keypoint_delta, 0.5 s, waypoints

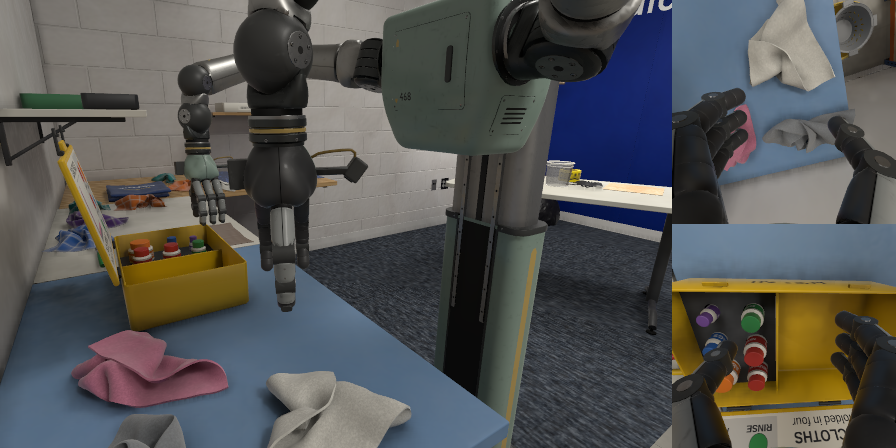R -328 241 918, 3 100 -8, 61 -7 -79, 99, tips 0 -57 145, 23 56 147, 0 59 147, -23 57 147. L -58 176 408, 2 100 1, 14 1 -99, 82, tips 0 54 146, 23 -45 147, 0 -45 147, -23 -45 147. Base. Camera 412, 0 28 96, 100 -1 0

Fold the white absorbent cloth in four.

R562492427476496493521504524t500498500i500501500m500500500r500502500 L506527469475501521529499484t500491500i500508500m500508500r500508500 B500500500
